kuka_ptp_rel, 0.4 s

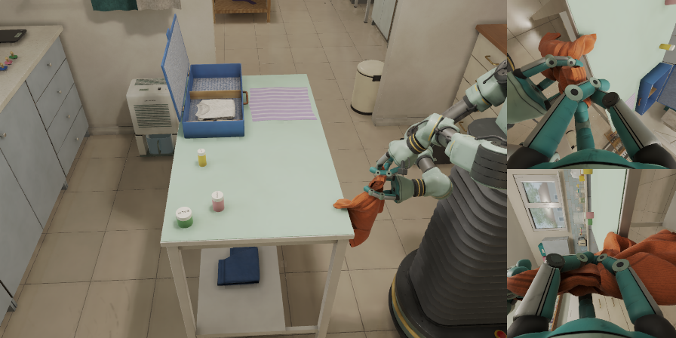R joints 37 14 -83 107 -12 -108 -32, 534 -5 899, 100 -4 -9, -6 51 -86, 2, tips 0 -4 141, -4 5 142, -11 -12 144. L joints 104 18 -111 118 79 -76 -37, 519 -7 986, 52 -21 -83, 85 24 48, 26, tips 0 -15 137, -1 21 137, 27 -6 131. Torso joints 376. Base. Camera 944 952 1855, -2 -75 -66, -100 4 -1

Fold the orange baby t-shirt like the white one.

R: PTP_REL {A1 0.04, A2 0.06, A3 1.02, A4 3.01, A5 1.19, A6 -1.48, A7 -2.04}
R: GRIP(38.9)
L: PTP_REL {A1 0.97, A2 0.14, A3 0.22, A4 0.55, A5 1.00, A6 -0.15, A7 0.09}
L: GRIP(39.9)
L: SET_thumb({thumb_x 0.0, thumb_y 61.5, thumb_z 20.3})
L: SET_index({index_x 64.0, index_y -32.3, index_z 34.1})
L: SET_middle({middle_x -59.4, middle_y -37.1, middle_z 30.3})
